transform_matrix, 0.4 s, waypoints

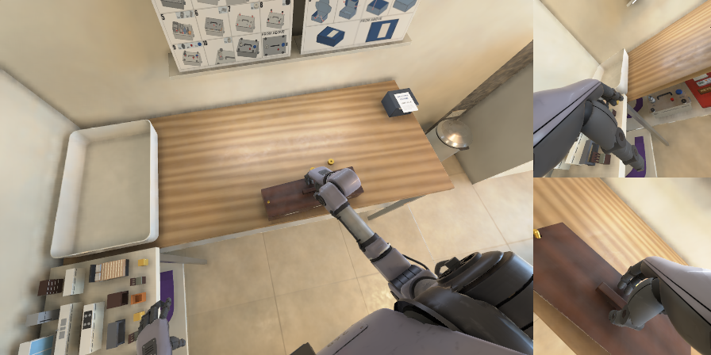R 367 -348 892, -15 6 -99, 98 -13 -16, 40, tips 15 20 124, 23 77 125, 5 74 125, -11 40 66, -27 38 60. L 224 271 1000, 12 0 -99, -99 0 -12, 96, tips 15 12 123, 26 -105 124, 5 -106 125, -16 -106 122, -40 -102 103. Base. Head -31 68. Camera 209 -30 1731, 33 -20 -92, -52 -85 0
right matrix: 0.133 0.980 -0.148 0.367 0.990 -0.125 0.062 -0.348 0.043 -0.155 -0.987 0.892; gripper: 0.040; thumb: 0.015 0.020 0.124; index: 0.023 0.077 0.125; middle: 0.005 0.074 0.125; ring: -0.011 0.040 0.066; little: -0.027 0.038 0.060
left matrix: -0.002 -0.992 0.124 0.224 -1.000 0.002 0.001 0.271 -0.001 -0.124 -0.992 1.000; gripper: 0.096; thumb: 0.015 0.012 0.123; index: 0.026 -0.105 0.124; middle: 0.005 -0.106 0.125; ring: -0.016 -0.106 0.122; little: -0.040 -0.102 0.103
base: 0.000 0.000 0.000
head: -0.548 1.179

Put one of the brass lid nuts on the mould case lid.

right matrix: 0.056 0.989 -0.136 0.383 0.998 -0.051 0.042 -0.364 0.035 -0.138 -0.990 0.930; gripper: 0.042; thumb: 0.015 0.020 0.125; index: 0.023 0.078 0.125; little: -0.027 0.037 0.059
head: -0.545 1.179
